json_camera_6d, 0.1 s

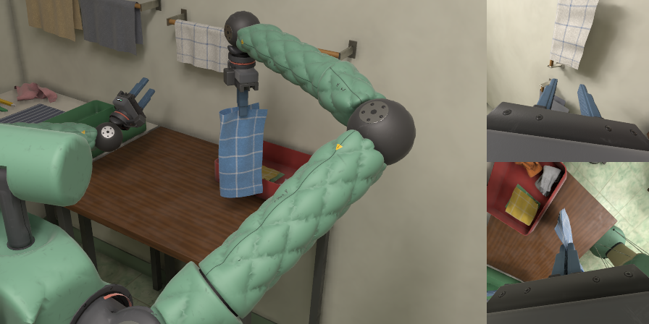R -3 -131 1424, -1 88 48, 31 46 -83, 2. L -299 -234 1740, 50 -77 40, 26 57 78, 40. Camera 903, 2 -88 -48
{"right": {"position": [-0.003, -0.131, 1.424], "rotation": [0.952, -0.142, 0.271, 0.306, 0.460, -0.834], "gripper": 0.002}, "left": {"position": [-0.299, -0.234, 1.740], "rotation": [0.829, 0.278, -0.485, 0.261, 0.575, 0.775], "gripper": 0.040}}

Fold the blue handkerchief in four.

{"right": {"position": [0.000, -0.133, 1.427], "rotation": [0.934, -0.167, 0.316, 0.358, 0.450, -0.818], "gripper": 0.003}, "left": {"position": [-0.299, -0.234, 1.740], "rotation": [0.829, 0.279, -0.485, 0.264, 0.569, 0.779], "gripper": 0.040}}
